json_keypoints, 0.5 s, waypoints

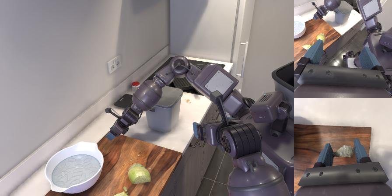R 706 -531 96, 57 -35 -74, -53 -85 0, 54. L 476 74 500, -13 -89 -43, -99 14 1, 94. Camera 833 623 981, -24 -83 -51, -95 31 -5
{"right": {"points": [637.8, -488.7, 185.2, 725.8, -499.3, 96.2, 686.7, -562.4, 95.9]}, "left": {"points": [491.5, 181.5, 552.2, 419.3, 82.4, 501.0, 532.1, 66.4, 499.6]}}

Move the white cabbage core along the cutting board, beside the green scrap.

{"right": {"points": [499.4, -366.5, 184.8, 583.5, -341.3, 95.7, 575.4, -411.5, 96.2]}, "left": {"points": [491.4, 181.6, 551.9, 419.1, 82.5, 500.8, 532.0, 66.5, 499.4]}}
